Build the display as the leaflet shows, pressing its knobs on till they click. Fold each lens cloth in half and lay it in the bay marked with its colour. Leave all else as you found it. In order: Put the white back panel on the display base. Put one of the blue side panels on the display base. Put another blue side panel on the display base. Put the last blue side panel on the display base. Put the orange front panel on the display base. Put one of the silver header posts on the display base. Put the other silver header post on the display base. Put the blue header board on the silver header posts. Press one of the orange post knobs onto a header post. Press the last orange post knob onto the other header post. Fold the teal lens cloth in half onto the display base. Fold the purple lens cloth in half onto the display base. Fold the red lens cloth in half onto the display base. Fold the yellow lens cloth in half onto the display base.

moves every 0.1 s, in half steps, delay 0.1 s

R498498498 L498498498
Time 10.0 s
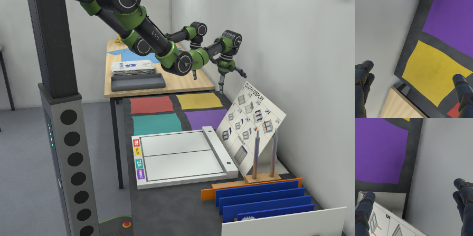C524 R566643667535588533579454541126t500425646i512574647m488574647e496595598 L536643731542588523423548457126t500575645i512426647m488426647e451595683

R498492498 L498492498
R498478498e504478504 L498478498e504476502
R498460498e504460504 L498460498e504460502
R498442498e504446504 L498442498e504446502
R498438498e504442504 L498438498e504442502
R498440498e504442504 L498440498e506442502
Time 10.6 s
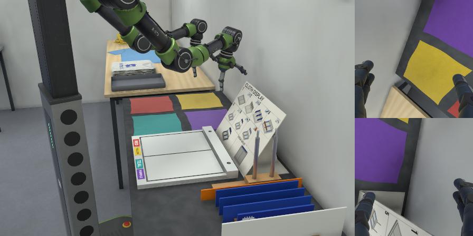C524 R566637667535588533579454541126t500425646i512574647m488574647e496591598 L536638731542588523423548457126t500575645i512426647m488426647e451591683

R498450498e504442502 L498448498e504442502
R498466498e504450502 L498464498e504450502
L498482498
hold
hold
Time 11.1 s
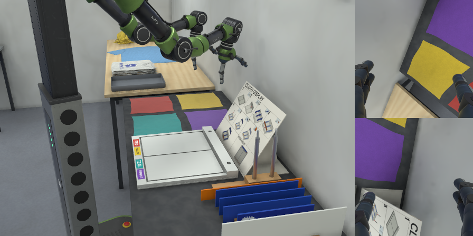C524 R566628667534588533579454541126t500425646i512574647m488574647e496581598 L536628731542588523423548457126t500575645i512426647m488426647e451581683

hold
B499499500
B495494500
B488484500
B480473500
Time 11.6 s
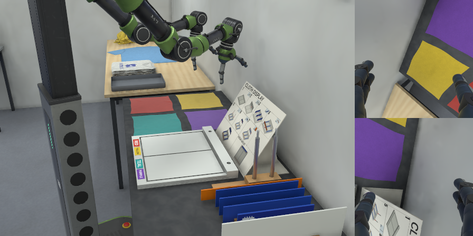C524 R566629666534588533579454541126t500425646i512574647m488574647e496581597 L536629730542588523423547457126t500575645i512426647m488426647e450581682

B474464501
B468457501
B464452500
B463450500
B464452501
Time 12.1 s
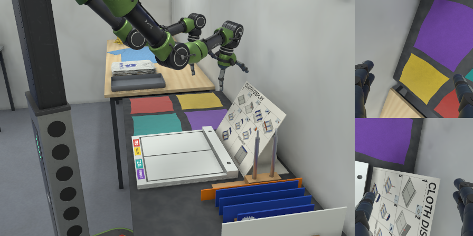C524 R562628637535588533579454541126t500425646i512574647m488574647e493581572 L532628701542588523423548457126t500575645i512426647m488426647e447581657

B467455501
B471460500
B476468500
B483478500
B491488500
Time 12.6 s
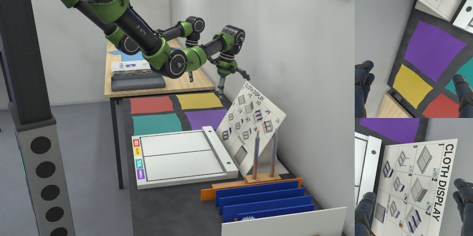C524 R559628611534588533579454541126t500425646i512574647m488574647e490581544 L528628675541588524423548457126t500575645i512426647m488426647e444580629

hold
hold
hold
hold
hold
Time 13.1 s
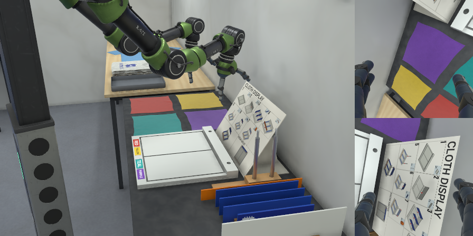C524 R559629611534588533578454541126t500425646i512574647m488574647e489580541 L528629674541588523424548457126t500575645i512426647m488426647e443580625

hold
hold
hold
hold
hold
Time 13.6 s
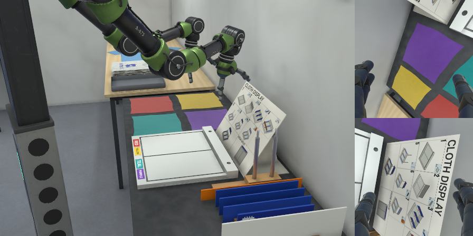C524 R558628609534588533578454541126t500425646i512574647m488574647e489581540 L528628673542588524423548457126t500575645i512426647m488426647e443581625

hold
hold
hold
R498502490500496496500t500508500i500492500m500492500 L494496502
R497506484498490494500t500512500i500488500m500488500 L493498512500498500500
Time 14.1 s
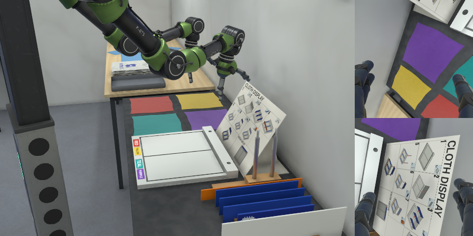C524 R558628610534588533578454541126t500425646i512574647m488574647e489581540 L528628673542588523424548457126t500575645i512426647m488426647e443581625

R495514474495482488500t500511500i500489500m500489500 L487498527500494500500
R492518464493476486500t500510499i500490499m500490499 L483498535500492500500
R488522454491470482500t500511500i500489500m500489500 L478498543500492498500
R486524447487466481500t500511500i500489500m500489500 L474498547502490498500
R481524441485464481500t500512500i500488500m500488500 L470498549502490498500
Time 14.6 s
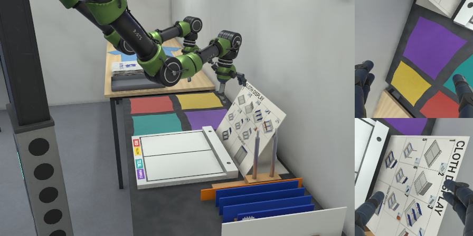C524 R557632603537586535567449554095t500443646i512555647m488555647e485585536 L525628680541588525426548454126t500575645i512426647m488426647e442580628

R479522437483462481500t500511500i500489500m500489500 L470498551502490500500
R477520435483462481500t500511500i500489500m500489500 L468498551500490500500
R477518433481462483500t500511500i500488500m500488500 L468498551500490500500
R473516429479464485500t500512500i500488500m500488500 L468498551500490500500
R471514427477464487500t500512500i500488500m500488500 L466498551502490500500
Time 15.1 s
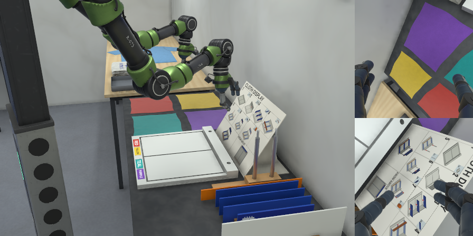C524 R553636590539585536542449576062t500460646i512539647m488539647e476594528 L519628691539588528429548448126t500575645i512426647m488426647e440579632

R467512423475466487500t500503500i500498500m500498500 L466496551502488500500
R465508421474466489500t500511497i500491498m500491498 L464498550502488498500
R462506418472466489500t500503499i500498499m500498499 L464496550502488498500
R460504414472468491500t500512497i500491498m500491498 L462498550502490500500
R460500410470468493500t500500501i500499501m500499501 L460498550500490500500
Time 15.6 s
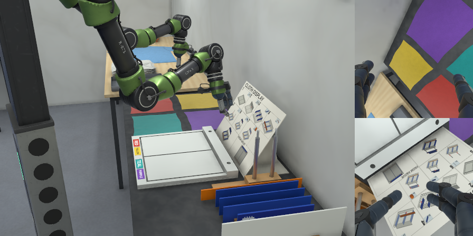C524 R547639574538588530516462591040t500472644i512529646m488529646e466600519 L512628702537587532434549443126t500575645i512426647m488426647e438578637

R458496408468470495500t500505500i500495500m500495500 L460498550500490500500
R456494406466470495500t500496502i500502501m500502501 L458498548500490500500
R454490404466472497500 L458498546502490500500
R454488408468474499500 L460498544502490500500
R456486414470478499500 L464496540502490498500
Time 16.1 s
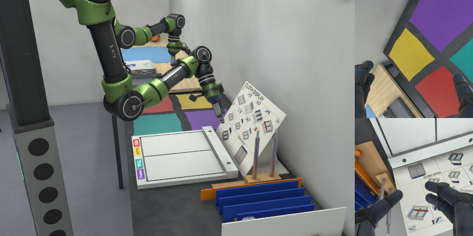C524 R538638555535592517494484599037t500472645i512527646m488527646e455604508 L504628713535587535438549439126t500575645i512426647m488426647e435577642

R463488428474482501500 L469496531502492498500
R472488443478488501500 L477496523500494500500
R482492465486492501500 L485498515500496500500
hold
hold
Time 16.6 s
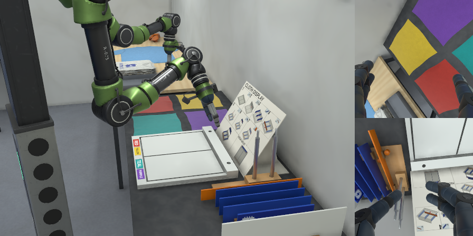C524 R531635543534594506483499599039t500472646i512528646m488528646e447605502 L499628719534587537441550436126t500575645i512426647m488426647e433576645

hold
hold
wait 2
R498498496 L498496494
L498496494
R498498496 L498496494
